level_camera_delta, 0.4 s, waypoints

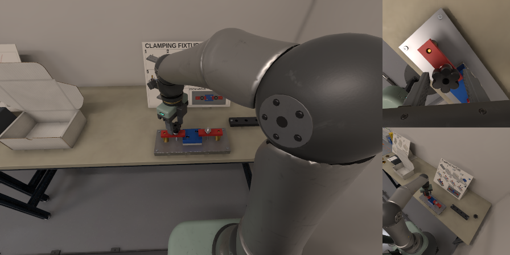R -59 439 399, 0 100 0, 53 0 85, 51. Camera 547, 0 75 66, 100 0 0

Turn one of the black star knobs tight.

R500500500500401499500
